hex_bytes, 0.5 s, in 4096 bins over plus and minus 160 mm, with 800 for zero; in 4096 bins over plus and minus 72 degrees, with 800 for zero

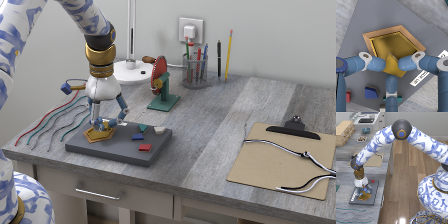R -160 686 1284, 0 100 0, 31 0 95, 21, tips 0 -18 133, 17 8 132, -16 8 133. Base. Camera 1483, 0 45 89, 100 -1 0

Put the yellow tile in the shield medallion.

7FF7FE849800800800F5D800800800800800800800800800800800800
